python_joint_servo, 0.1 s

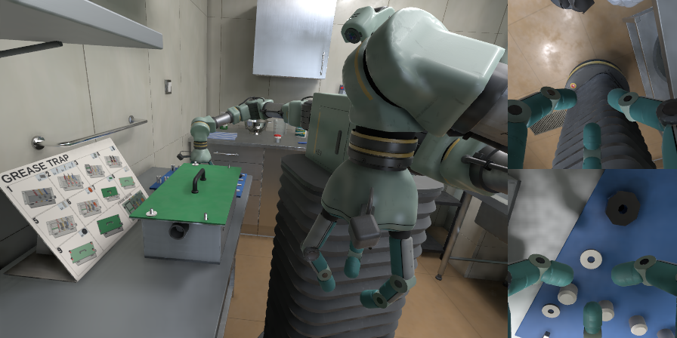R joints 86 74 -104 93 -117 86 -78, 428 -496 56, -1 1 -100, -29 -96 0, 38, tips 0 -27 132, 23 14 133, -23 14 133. L joints 110 87 -84 131 -125 138 -15, 287 407 276, 0 0 -100, 99 -17 0, 34, tips 0 25 147, 21 -13 146, -22 -13 147. Torso joints 432. Base. Camera 469 618 492, -24 -92 -32, -97 23 7
right.servo_j([1.496, 1.289, -1.813, 1.630, -2.040, 1.498, -1.367])
right.gripper.move(0.038)
right.move_thumb(0.000, -0.027, 0.132)
right.move_index(0.023, 0.014, 0.133)
right.move_middle(-0.023, 0.014, 0.133)
left.servo_j([1.914, 1.519, -1.467, 2.289, -2.176, 2.417, -0.267])
left.gripper.move(0.034)
left.move_thumb(0.000, 0.025, 0.147)
left.move_index(0.021, -0.013, 0.146)
left.move_middle(-0.022, -0.013, 0.147)
torso.move(0.432)
base.move(0.000, 0.000, 0.000)

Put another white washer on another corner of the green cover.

right.servo_j([1.410, 1.264, -1.814, 1.595, -2.025, 1.389, -1.326])
right.move_thumb(0.000, -0.027, 0.133)
left.servo_j([1.914, 1.519, -1.466, 2.291, -2.176, 2.418, -0.266])
left.move_thumb(0.000, 0.026, 0.146)
left.move_index(0.022, -0.013, 0.147)
left.move_middle(-0.022, -0.013, 0.146)
